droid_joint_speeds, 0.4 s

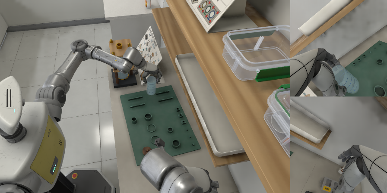R joints 92 58 -47 87 -106 96 -135, 657 -169 529, 0 0 -100, 100 0 0, 104, tips 9 -10 133, 25 112 135, 7 113 135, -11 113 131. L joints 12 86 -6 124 61 -72 52, 562 491 305, 1 -1 -100, -98 -18 -1, 52, tips 13 -16 134, 26 -84 135, 7 -85 135, -11 -46 60. Torso joints 796. Base. Camera 510 -342 1200, 1 62 -78, 100 -1 0

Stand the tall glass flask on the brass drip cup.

[0.00, 0.00, 0.00, -0.01, 0.00, 0.00, 0.00, 0.00, 0.000, 0.000, 0.000, 0.000, 0.000, 0.000, 0.000, 0.000, 0.000, 0.000, 0.000, 0.000, -0.87, 0.11, 1.14, -0.09, 0.31, -0.14, -0.18, 0.64, 0.000, 0.000, 0.000, 0.000, 0.000, 0.000, 0.000, 0.000, 0.000, 0.000, 0.000, 0.000, 0.000, 0.000, 0.000, 0.000]
